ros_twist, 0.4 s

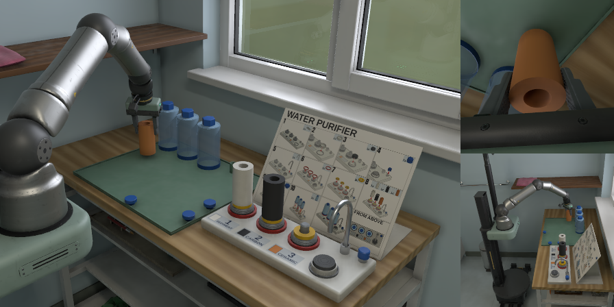R 632 379 103, 16 13 -98, -62 79 0, 55. Base. Camera -341 -938 765, 66 62 -42, 69 -72 2

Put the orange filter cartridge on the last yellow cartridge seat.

twist: {linear: {x: -0.063, y: -0.183, z: 0.102}, angular: {x: 0.00, y: -0.01, z: -0.10}}
gripper: {position: 0.050}
cmd_vel: {linear: {x: 0.000, y: 0.000}, angular: {z: 0.000}}
